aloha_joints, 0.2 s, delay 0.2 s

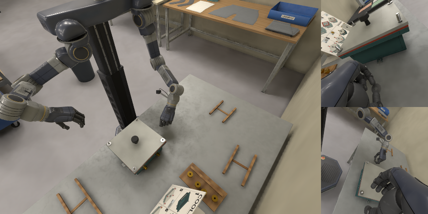R joints 107 70 -69 95 110 -109 -80, 267 -436 322, 0 -1 -100, 26 97 -1, 40, tips 15 19 124, 21 74 126, 4 74 125, -13 75 122, -28 76 109. L joints 8 16 -34 72 46 -64 -54, 428 -32 33, -8 -11 -99, -34 94 -7, 8, tips 18 -30 107, 18 -61 109, 7 -45 64, -10 -42 57, -22 -41 52. Torso joints 752. Base. Camera 861 -462 916, -47 45 -76, 73 68 -5
[0.132, 0.286, -0.588, 1.264, 0.795, -1.109, -0.939, 0.08, 0.018, -0.030, 0.107, 0.018, -0.061, 0.109, 0.007, -0.045, 0.064, -0.010, -0.042, 0.057, -0.022, -0.041, 0.052, 1.861, 1.229, -1.204, 1.655, 1.919, -1.907, -1.395, 0.41, 0.015, 0.019, 0.124, 0.021, 0.074, 0.126, 0.004, 0.074, 0.125, -0.013, 0.075, 0.122, -0.028, 0.076, 0.109, 0.752, 0.000, 0.000, 0.000]

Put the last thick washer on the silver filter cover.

[0.136, 0.272, -0.589, 1.313, 0.776, -1.135, -0.911, 0.00, 0.017, -0.033, 0.105, 0.019, -0.056, 0.106, 0.007, -0.045, 0.064, -0.011, -0.041, 0.058, -0.021, -0.041, 0.052, 1.862, 1.229, -1.204, 1.655, 1.919, -1.907, -1.395, 0.41, 0.015, 0.019, 0.124, 0.021, 0.074, 0.126, 0.004, 0.073, 0.125, -0.013, 0.075, 0.122, -0.028, 0.077, 0.109, 0.752, 0.000, 0.000, 0.000]
